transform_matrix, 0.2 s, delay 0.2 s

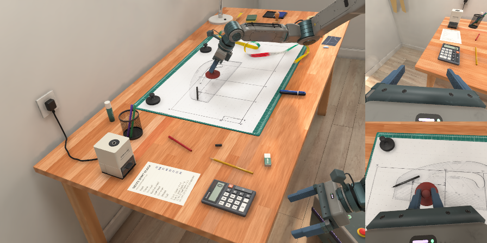R 599 -614 103, 41 -29 -87, -58 -81 0, 25. L 700 250 97, 78 -37 -50, -45 -89 -5, 110. Camera 1067 736 832, -17 -80 -58, -95 29 -11
right matrix: 0.704 -0.580 0.408 0.599 -0.502 -0.814 -0.292 -0.614 0.502 0.000 -0.865 0.103; gripper: 0.025
left matrix: 0.426 -0.450 0.785 0.700 -0.265 -0.892 -0.367 0.250 0.865 -0.051 -0.499 0.097; gripper: 0.110

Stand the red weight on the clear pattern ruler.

right matrix: 0.645 -0.667 0.373 0.558 -0.576 -0.745 -0.336 -0.675 0.502 0.001 -0.865 0.079; gripper: 0.000
left matrix: 0.426 -0.449 0.786 0.700 -0.263 -0.892 -0.367 0.250 0.866 -0.051 -0.498 0.097
